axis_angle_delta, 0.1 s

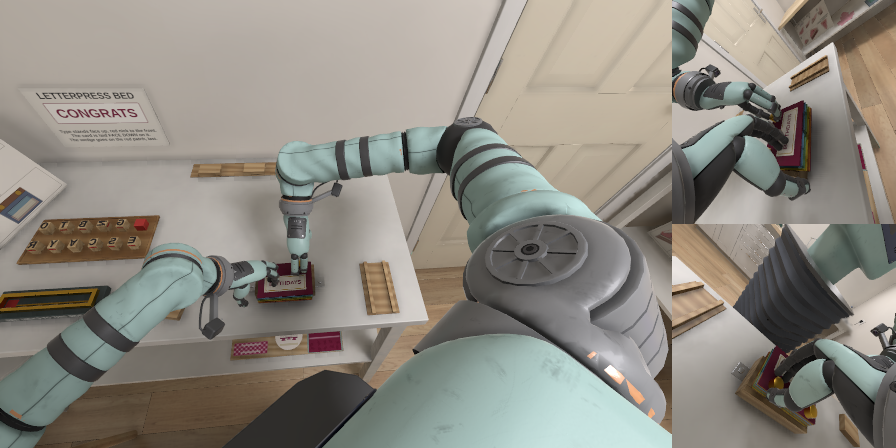R 369 -225 866, 0 1 -100, -74 67 0, 18, tips 13 25 104, 18 55 105, 4 56 105. L 367 -121 863, 1 -2 -100, -7 100 -2, 52, tips 13 -7 104, 18 -72 105, 4 -72 106. Base. Head -40 49. Camera 90 -50 1416, 45 -42 -79, -64 -77 5

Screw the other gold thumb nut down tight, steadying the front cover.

right position: 0.0 0.0 0.0; rotation: -0.44 0.42 -0.79 0.6; gripper: 1.0; thumb: -0.1 0.4 0.0; index: -0.1 -0.4 0.0; middle: -0.1 -0.5 0.0
left position: 0.0 0.2 -0.7; rotation: 0.94 0.34 -0.01 1.3; gripper: 5.5; thumb: 0.0 0.0 0.0; index: 0.0 0.0 0.0; middle: 0.0 -0.5 0.2
base: 0.0 0.0 0.0
head: 0.1 0.0
